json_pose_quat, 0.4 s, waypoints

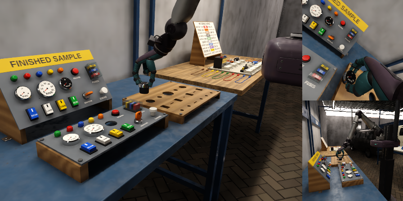R 583 -35 97, 0 0 -100, 100 0 0, 39, tips 15 20 124, 24 73 125, 6 73 125, -10 42 56, -22 41 51. Base. Camera 58 682 335, 53 -78 -33, -82 -57 4
{"arm": {"position": [0.583, -0.035, 0.097], "rotation": [0.000, -0.707, -0.707, -0.002], "gripper": 0.039, "thumb": [0.015, 0.020, 0.124], "index": [0.024, 0.073, 0.125], "middle": [0.006, 0.073, 0.125], "ring": [-0.010, 0.042, 0.056], "little": [-0.022, 0.041, 0.051]}, "base": [0.000, 0.000, 0.000]}

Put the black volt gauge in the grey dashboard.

{"arm": {"position": [0.561, 0.084, 0.101], "rotation": [0.000, -0.707, -0.707, -0.001], "gripper": 0.024, "thumb": [0.017, 0.044, 0.118], "index": [0.023, 0.061, 0.123], "middle": [0.006, 0.061, 0.122], "ring": [-0.010, 0.043, 0.055], "little": [-0.021, 0.041, 0.051]}}
